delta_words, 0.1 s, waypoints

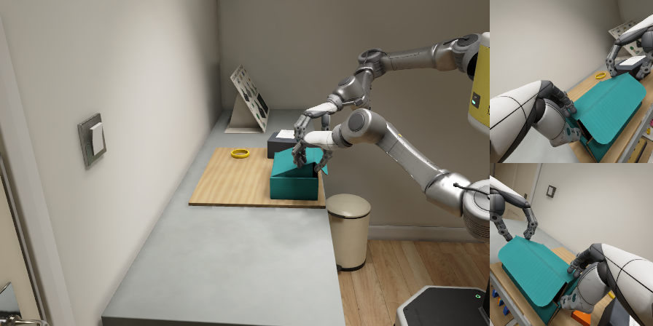R 210 468 1328, -24 93 -27, -93 -31 -22, 47, tips 13 19 135, 25 84 136, 6 83 136, -11 84 132. L 180 467 1126, -16 93 33, 83 31 -46, 30, tips 15 -28 135, 25 -74 135, 7 -74 135, -11 -74 131. Base. Camera 1449, -1 38 93, 100 3 0

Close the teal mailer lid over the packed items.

R left 10 up 20 tipnear 5 ccw 2 tipleft 6 open 23t498488500i500511500m500512500r500512499 L left 10 up 20 tipaway 6 cw 2 tipleft 5 close 1t500500500i501500500m500501500r500500500 B499500500
